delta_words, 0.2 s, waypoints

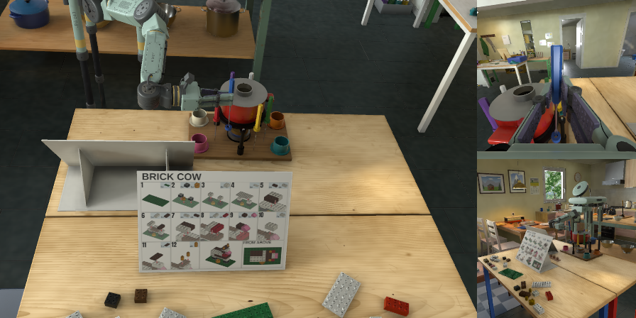R 43 867 1131, 99 5 16, 16 8 -98, 16. Base. Camera 1139, 7 71 70, 100 -9 0

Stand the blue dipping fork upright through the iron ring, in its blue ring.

R down 11 away 1 tipaway 0 close 16 B500500500
